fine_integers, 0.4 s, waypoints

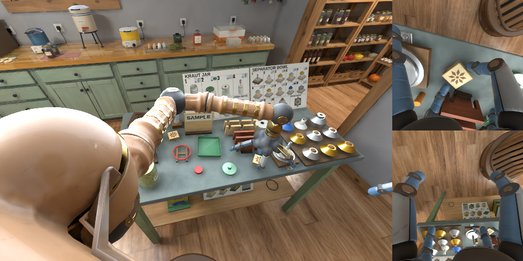R 584 -346 230, 0 0 -100, 0 100 0, 195, tips 0 -110 179, 109 0 179, 0 109 179, -109 0 179. L 669 85 27, 0 0 -100, -95 -31 0, 69, tips 0 44 179, 146 0 157, 0 -44 179, -146 0 157. Base. Head 37 44. Camera 103 48 683, 57 44 -70, 61 -79 0
58401,-34567,23036,-4,-31395,-16,19540,0,-10959,17893,10937,2,17900,1,10939,17899,-10938,2,17899,66906,8495,2650,-25370,18511,50,6872,0,4424,17883,14592,0,15741,0,-4409,17879,-14591,1,15741,0,0,0,6523,7677

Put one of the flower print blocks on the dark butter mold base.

58365,-34507,23103,-4,-31405,-1,19540,0,-10955,17894,10935,2,17900,1,10935,17900,-10935,2,17900,66920,8547,2345,-25370,18511,52,3915,0,3516,17814,14492,0,15841,1,-3396,17722,-14491,1,15841,47,-13,2,6520,7676
